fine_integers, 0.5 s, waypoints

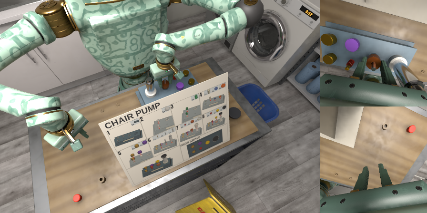R 460 -310 154, 0 0 -100, 55 -83 0, 27. L 325 68 97, -1 0 -100, 1 -100 0, 35. Base. Camera 754 -124 729, -45 17 -87, 40 92 -3
46037,-30979,15366,-30071,-9085,22,2677,32462,6796,9711,31411,112,-105,3549,0,0,0

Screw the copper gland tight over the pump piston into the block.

46024,-30997,15368,-30070,-9084,19,2677,32471,6820,8614,30180,-7954,67,2944,-3,-7,-2
